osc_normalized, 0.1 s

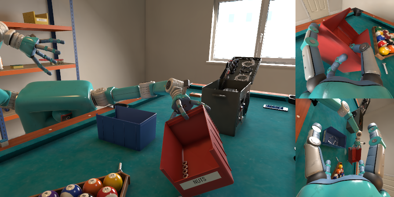R 448 116 375, -20 87 -45, 88 36 31, 126, tips 0 -73 123, 72 0 123, 0 72 123, -72 0 123. L 728 600 172, 94 -6 -35, 23 -65 72, 0, tips 0 9 112, 76 0 121, 0 -1 101, -88 0 115. Camera 1338 349 433, -95 17 -27, 17 99 0

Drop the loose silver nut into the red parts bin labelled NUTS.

[0.001, 0.001, -0.002, 0.000, 0.000, 0.000, -1.00, 0.000, 0.000, 0.000, 0.000, 0.000, 0.000, 0.000, 0.000, 0.000, 0.000, 0.000, 0.000, 0.001, 0.001, -0.002, 0.000, 0.000, 0.000, 1.00, 0.000, 0.000, 0.000, 0.000, 0.000, 0.000, 0.000, 0.000, 0.000, 0.000, 0.000, 0.000]
